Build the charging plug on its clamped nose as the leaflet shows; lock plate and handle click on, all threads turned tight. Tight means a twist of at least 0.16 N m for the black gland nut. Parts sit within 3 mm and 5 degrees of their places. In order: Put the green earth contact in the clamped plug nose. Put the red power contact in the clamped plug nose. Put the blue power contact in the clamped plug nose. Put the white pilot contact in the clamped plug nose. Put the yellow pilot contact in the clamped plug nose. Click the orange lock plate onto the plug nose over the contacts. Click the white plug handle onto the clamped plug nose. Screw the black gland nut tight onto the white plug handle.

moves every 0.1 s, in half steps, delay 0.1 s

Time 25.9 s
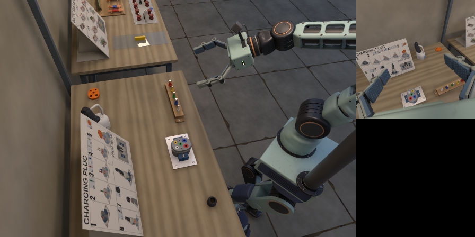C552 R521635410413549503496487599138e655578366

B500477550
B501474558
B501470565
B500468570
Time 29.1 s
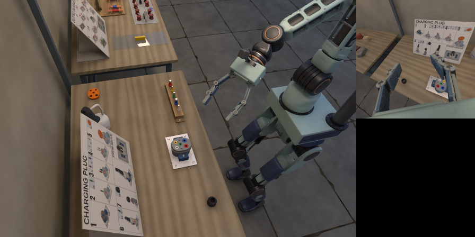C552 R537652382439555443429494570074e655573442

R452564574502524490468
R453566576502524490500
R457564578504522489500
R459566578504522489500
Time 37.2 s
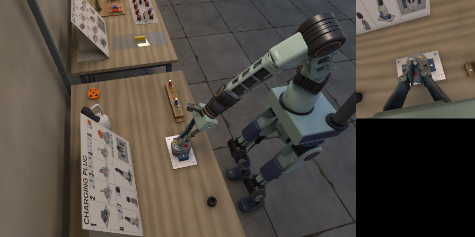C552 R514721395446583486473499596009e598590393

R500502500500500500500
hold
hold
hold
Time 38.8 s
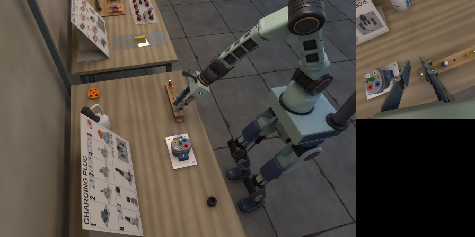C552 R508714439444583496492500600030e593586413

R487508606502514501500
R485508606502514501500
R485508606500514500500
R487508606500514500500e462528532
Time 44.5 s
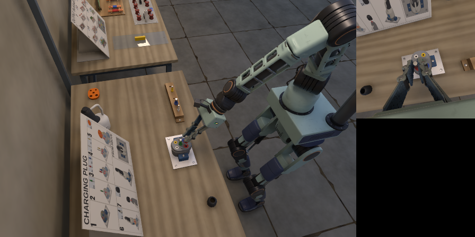C552 R519712392446583486472498596012e609583397

R506508500499500502500
R504512500
R500512500
R499512502
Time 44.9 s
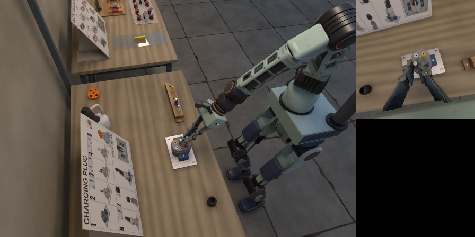C552 R520714392446583486472498596012e609585394

R499512502
R500508500
hold
hold
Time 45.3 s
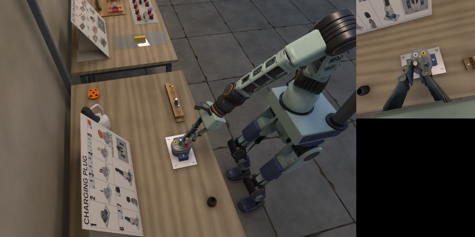C552 R520716392446583486472499596012e608587391

R500512500
R500524500
R500526500
R502520501
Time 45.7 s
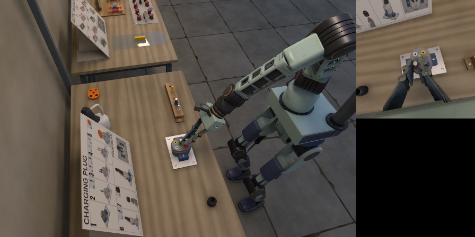C552 R520719392446583486472499596012e606589388

R500514500
R500510500500500500510
R500504500500500500506
hold
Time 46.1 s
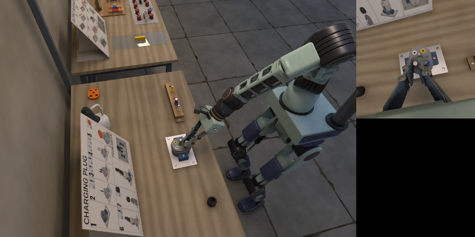C552 R520722392446583486472499596012e604592385

hold
hold
hold
R500474500
R500452504500502500513
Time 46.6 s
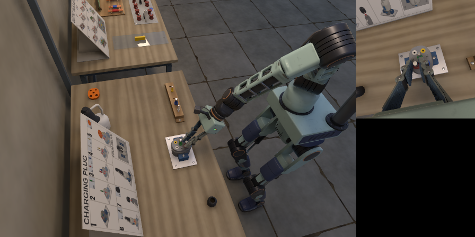C552 R520722392446583486472499596018e604592385

R497452529500504500500
R491466557500506500500
R486486580500508500500
R487504594500508500500
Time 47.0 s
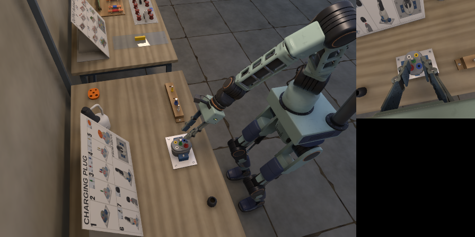C552 R519712401445583487476499597031e608584396

R485512599500510500500
R484512601499510502500
R485512599499510502500
R486512597500510500500
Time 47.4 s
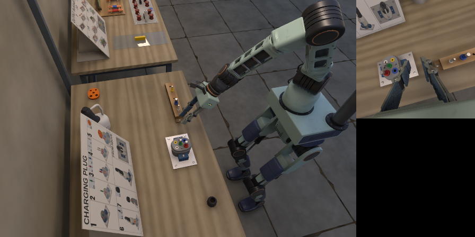C552 R516714420444582490482499598031e600586401

R483512599500510500500
R484512597500510500500
R486512597500510500500e450526524
R487512596500510500500
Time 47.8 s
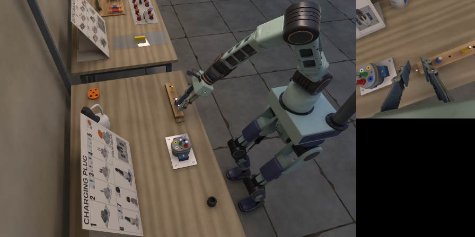C552 R512718444443582495490500599031e590590407

R488510575499508502500
R494506555501506503500
R495502530502504501500
R498500512
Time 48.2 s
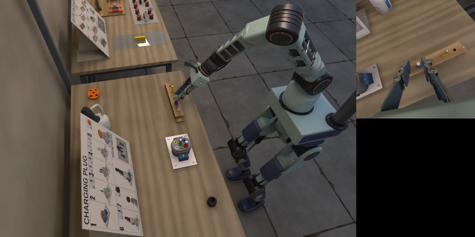C552 R510719459443582497495500600031e581595412

R499500502
hold
hold
R501518498
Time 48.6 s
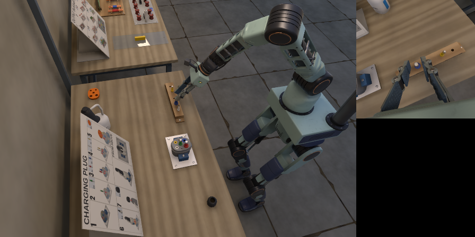C552 R510719459443582498495499600031e580595413

R501534498
R501542498
R501536498
R500524500
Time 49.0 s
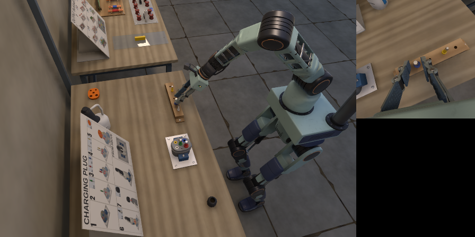C552 R510725459443582498495500600031e576600412

R499512502
R500504500
hold
hold
R500500500500500500469
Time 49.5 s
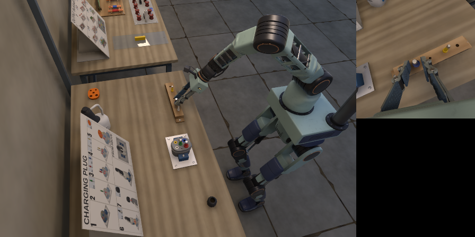C552 R510729459443582498495500600031e574603411

hold
hold
hold
hold
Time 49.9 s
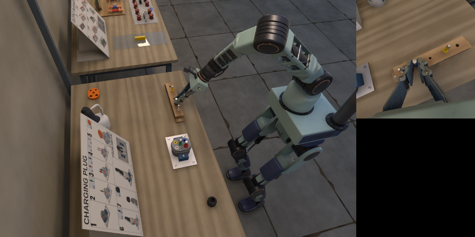C552 R510729459443582498495500600013e574603411

hold
hold
hold
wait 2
R500476500
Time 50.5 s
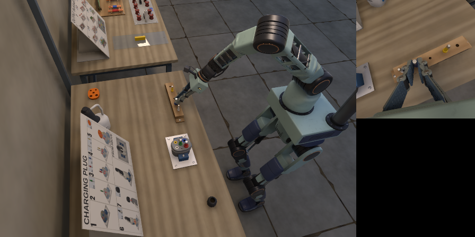C552 R510729459443582498495499600012e574603411

R501448498e539460504
R503422497e558442510
R503410493498496499500e573434516
R504410474498488499500
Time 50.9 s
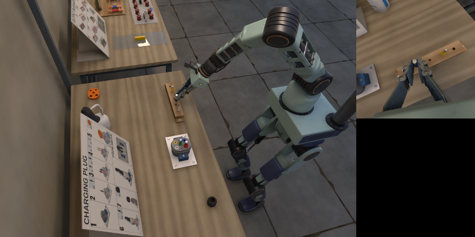C552 R510719459443582498495499600012e581595412

R507424449500478500500
R508450430500470500500
R510478418498466499500
R509494416498464499500
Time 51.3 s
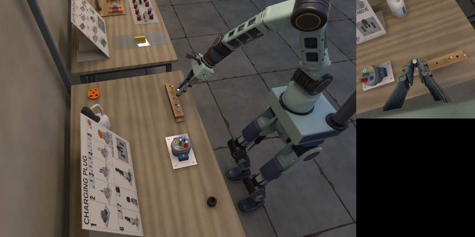C552 R512703449444582489481499598012e597583415

R509500416500464500500
R511500416500464500500
R512500414498464499500e503500486
R512500414498462499500e500502483
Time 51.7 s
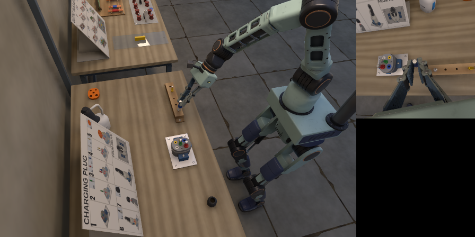C552 R514702431449582475455499590012e601582414

R511502416500462500500
R511500416500464500500
R511502421498466499500
R509518433498470499500
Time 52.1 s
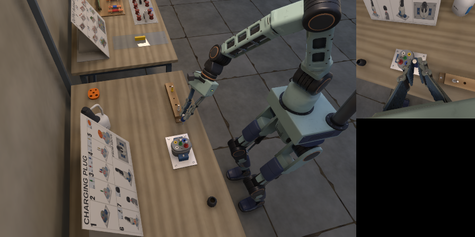C552 R516702414457582463435500576012e601582411

R506534451500478500500
R503544475500490500500
R503546493
R501530503
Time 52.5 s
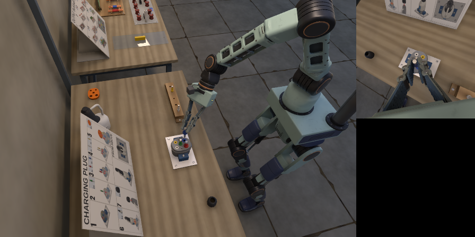C552 R518707401465583456421500562012e596586408

R499512502
R500500500
hold
hold
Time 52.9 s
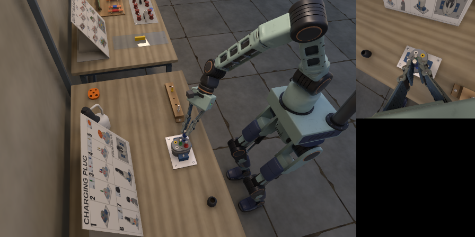C552 R518713401465582455421500562012e593588407

hold
R501504503499500502500
R503508503
R502512501
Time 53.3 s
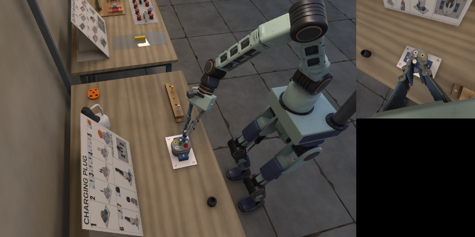C552 R518713401465582455421500562012e593588407

R500514500
R500514500e488512491
R500512500
hold
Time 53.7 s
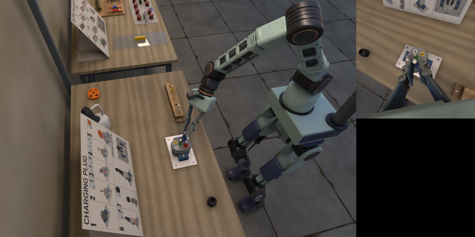C552 R518716402465582455421500562012e590590406

hold
hold
R500512500
R500524500
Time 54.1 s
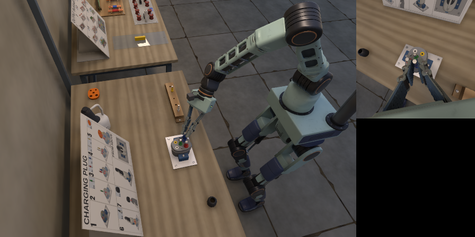C552 R518717401464582455421500562012e590590406

R500528500
R500522500
R500514500
R500508500500500500510
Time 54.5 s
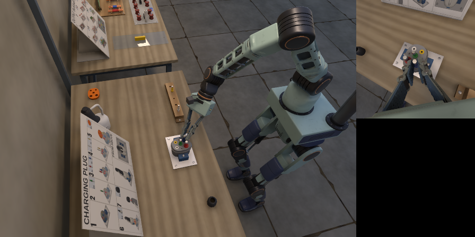C552 R518722401465582455421500562012e586593405

R500504500500500500506
hold
hold
hold
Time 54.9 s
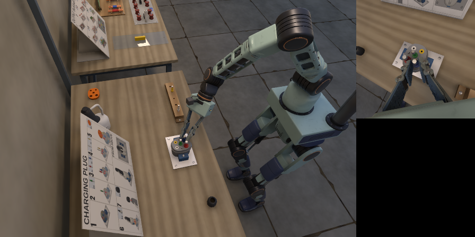C552 R518723401465582455421500562018e585594404

hold
R500470500
R500444506500502500508
R497448529500514500500
R492470555500526500500
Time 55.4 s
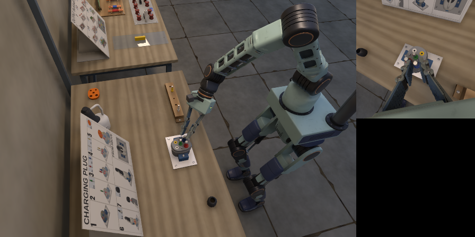C552 R518717402464582455422500562020e590590406

R488492570500534500500e506494511
R485504578500536500500e493502506
R485510578500538500500e489506506
R486510580500538500500e488506508
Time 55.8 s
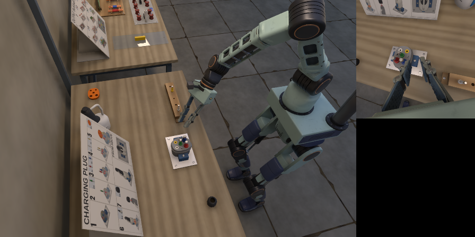C552 R516714416455582465438500579026e592588409

R487510579500538500500
R487510579502538501500
R487512579502538501500
R487510577500538500500
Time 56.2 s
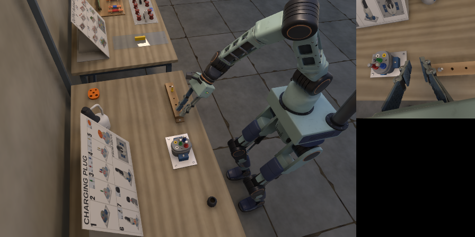C552 R513716433447582479463500593026e589589411

R491508563500532500500
R493504547502522501500
R494502526502512501500
hold
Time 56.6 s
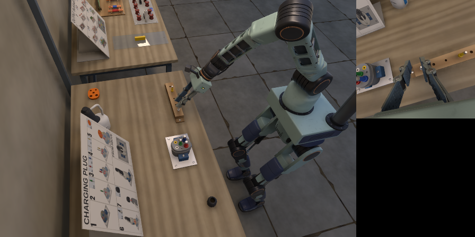C552 R511718447443582491485500599026e586591412

R499500502500502500500
hold
hold
hold
R502518501501500498500
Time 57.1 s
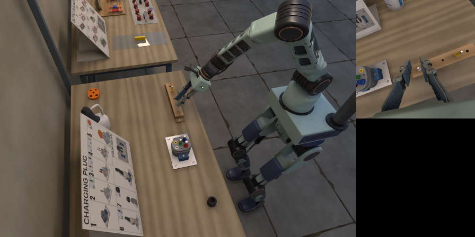C552 R510718448443582493487500599026e586591412

R501536503e467530485
R501544503
R500538500
R502524501
